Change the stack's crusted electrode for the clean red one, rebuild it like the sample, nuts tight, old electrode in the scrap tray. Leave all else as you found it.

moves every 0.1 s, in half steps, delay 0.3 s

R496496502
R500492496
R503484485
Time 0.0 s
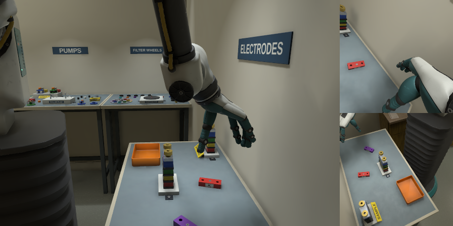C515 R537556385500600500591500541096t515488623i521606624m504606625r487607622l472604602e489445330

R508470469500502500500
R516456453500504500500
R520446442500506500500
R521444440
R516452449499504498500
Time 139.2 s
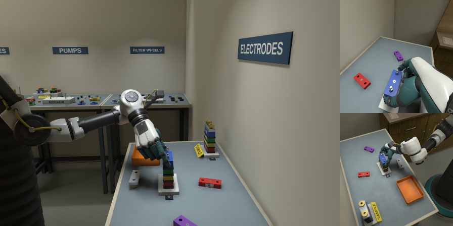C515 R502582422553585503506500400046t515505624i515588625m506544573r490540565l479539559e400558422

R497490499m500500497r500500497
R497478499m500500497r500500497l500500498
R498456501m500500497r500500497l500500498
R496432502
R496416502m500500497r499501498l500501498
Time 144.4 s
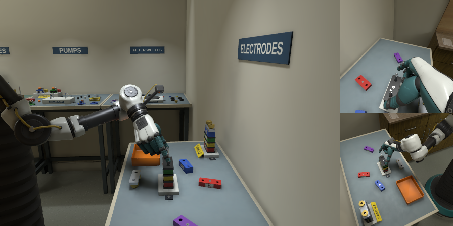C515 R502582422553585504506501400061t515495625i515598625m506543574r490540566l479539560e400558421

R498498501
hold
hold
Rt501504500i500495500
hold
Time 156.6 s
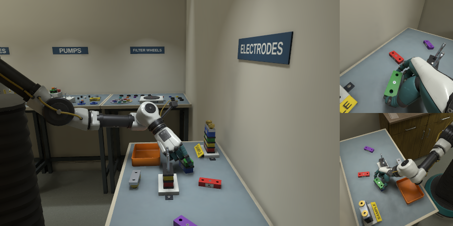C515 R519597451550585517531500405049t515503624i515589625m506545563r490542556l478542551e410548445

Ri500504500m500500506r500499507l501498506
R496494500m500500506l500500503
R490484498m500499505r500500504l500500503
R481470494l500500502
R468446490m500499502r500500502
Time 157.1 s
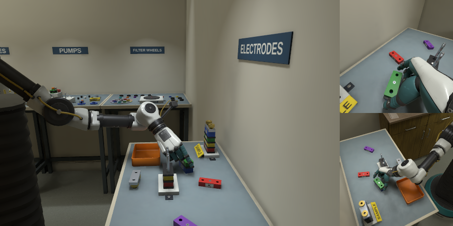C515 R519597451550585517531500405062t515495625i515599625m506545570r490540563l478540557e410549445

R456426485
R453412475500502500500l501500501
R454410463498506501500
R460414449498512501500l500499501
R468420438500518500500
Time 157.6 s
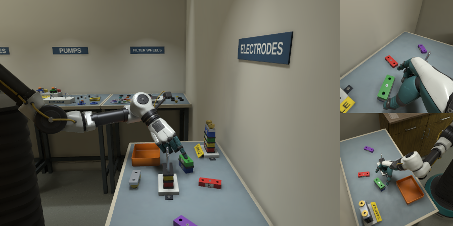C515 R511583447551585516530500405061t515495625i515599625m506543574r490540566l478540559e403555438

R475430430500522500500
R481444429500524500500
R485468436500520500500
R489494449500516500500
R490530464498512501500
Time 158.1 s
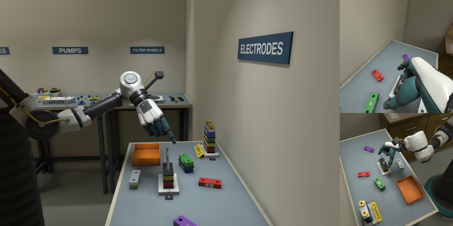C515 R504565431552585508515500401061t515495625i515599625m506543574r490540566l478539560e405555427

R493558479498508501500
R495584491
R498592496
R498584501
R496566502
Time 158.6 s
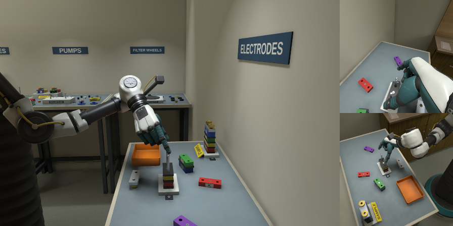C515 R502575422552585503506500400061t515495625i515599625m506543574r490540566l478539560e402557422

R496542502
R497524499
R498508501
hold
hold
